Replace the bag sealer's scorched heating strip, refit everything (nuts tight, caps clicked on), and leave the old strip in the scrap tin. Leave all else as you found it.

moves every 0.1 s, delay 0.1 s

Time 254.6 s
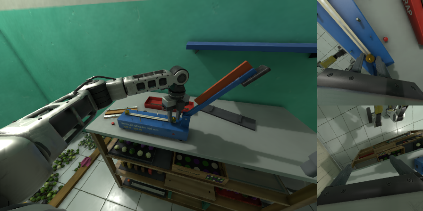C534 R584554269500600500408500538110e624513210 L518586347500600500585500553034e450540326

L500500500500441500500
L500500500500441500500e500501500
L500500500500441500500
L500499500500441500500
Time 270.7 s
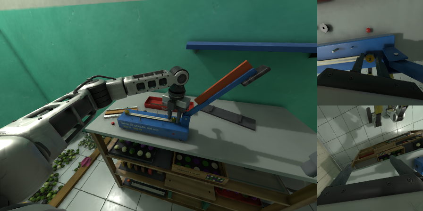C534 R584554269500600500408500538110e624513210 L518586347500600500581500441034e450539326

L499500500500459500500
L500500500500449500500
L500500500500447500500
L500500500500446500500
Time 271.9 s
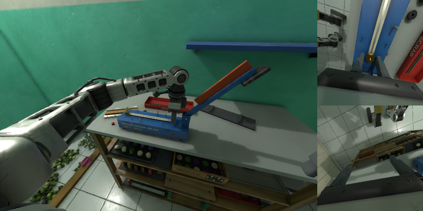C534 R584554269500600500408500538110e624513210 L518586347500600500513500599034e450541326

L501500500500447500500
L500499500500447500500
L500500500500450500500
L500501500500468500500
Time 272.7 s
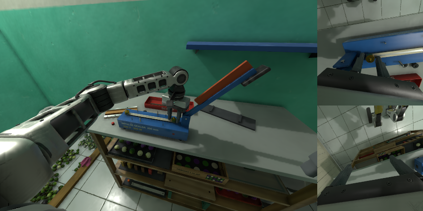C534 R584554269500600500408500538110e624513210 L518586347501600500419501559034e450543326

hold
hold
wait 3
L500500500500522500500e501495501
L500500500500544500500
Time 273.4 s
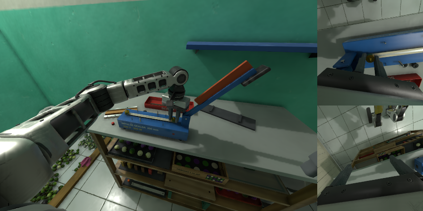C534 R584554269500600500408500538110e624513210 L518586347501600500419501559024e450543326

L500500500500553500500
L500500500500551500500
L500500500500496500500
hold
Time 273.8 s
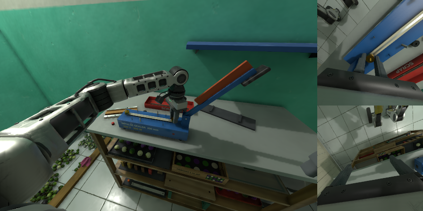C534 R584554269500600500408500538110e624513210 L518586347500600499474501597024e450542326

hold
hold
hold
L500500500500509500500
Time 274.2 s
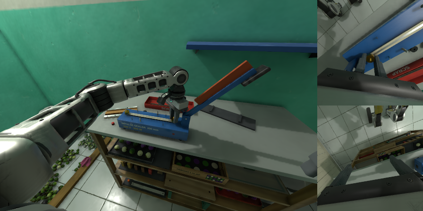C534 R584554269500600500408500538110e624513210 L518586347500600500454501589022e450542326

L500500500500518500500
L500500500500522500500
L500500500500521500500
L500500500500514500500
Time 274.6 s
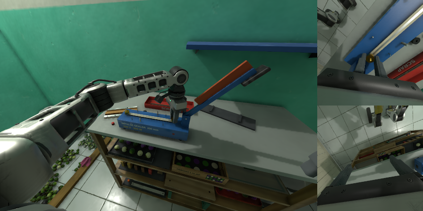C534 R584554269500600500408500538110e624513210 L518586347500600500475501597024e450542326

hold
hold
L500500500500510500500e498497500
L500500500500518500500
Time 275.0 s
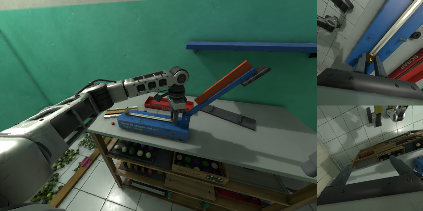C534 R584554269500600500408500538110e624513210 L518586347500600500484500599024e450542326

L500500500500521500500
L500500500500520500500
L500500500500513500500
hold
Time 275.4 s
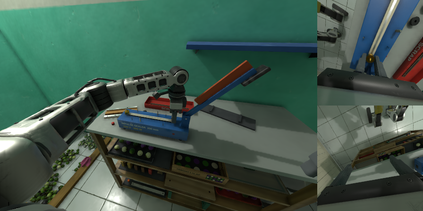C534 R584554269500600500408500538110e624513210 L518586347500600500513500599023e450541326

hold
L500500500500519500500
L500500500500538500500
L500500500500547500500e498496500
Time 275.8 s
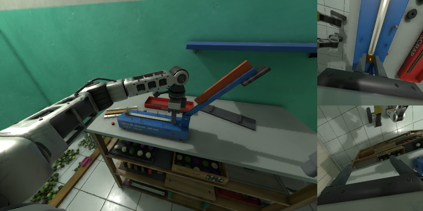C534 R584553269500600500408500538110e624513210 L518586347500600500532500595023e450541326

L500500500500485500500
hold
hold
hold
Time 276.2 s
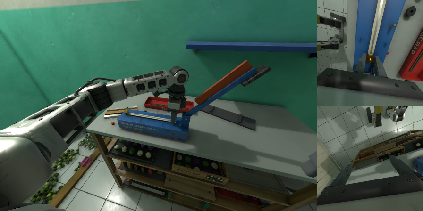C534 R584554269500600500408500538110e624513210 L518586347500600500527500596023e450541326

hold
L500500500500509500500
L500500500500518500500
L500500500500523500500
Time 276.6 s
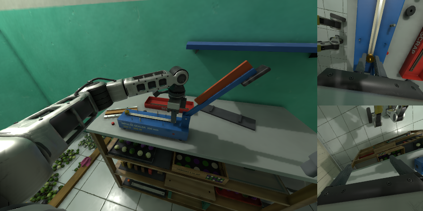C534 R584554269500600500408500538110e624513210 L518586347500600500533500594023e450541326

L500500500500522500500
L500500500500514500500
hold
hold
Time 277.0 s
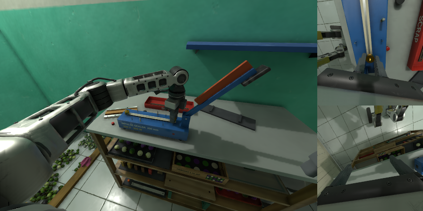C534 R584554269500600500408500538110e624513210 L518586347500600500555500584024e450541326

L500500499500510500500
L500500499500519500500
L500500499500522500500
L500500500500520500500
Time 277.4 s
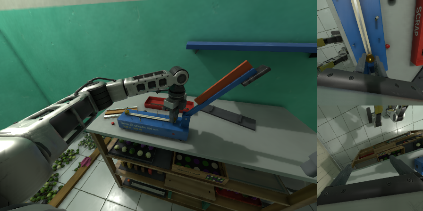C534 R584554269500600500408500538110e624513210 L518586347500600500568500573024e450541326

L500500500500513500500
hold
hold
L500500500500518500500
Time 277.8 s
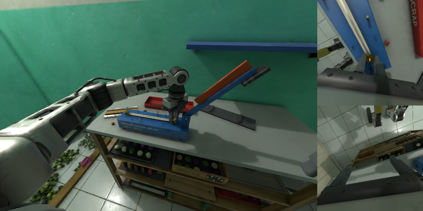C534 R584554269500600500408500538110e624513210 L518586347500600500579500562023e450541326

L500500500500537500500
L500500500500545500500
L500500500500489500500
hold
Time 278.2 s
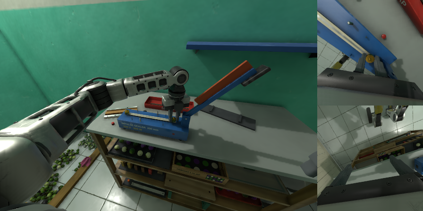C534 R584554269500600500408500538110e624513210 L518586347500600500597500524024e450541326

hold
hold
hold
L500500500500509500500
